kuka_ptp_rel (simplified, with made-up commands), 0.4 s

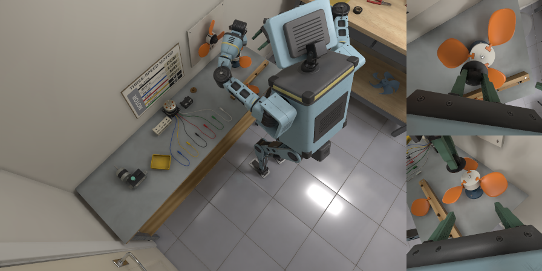R joints 122 53 -104 107 -67 39 -28, 535 -138 137, 24 68 -70, 94 -34 -1, 87. L joints 109 10 -73 74 -100 103 34, 560 25 150, 3 -2 -100, -48 -88 0, 32. Torso joints 431. Base. Camera -204 843 1406, 32 -22 -92, -62 -78 -3

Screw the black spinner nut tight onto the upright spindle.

L: PTP_REL {A1 0.54, A2 -7.11, A3 -1.56, A4 -12.75, A5 -0.92, A6 -1.75, A7 -6.40}
L: GRIP(0.0)
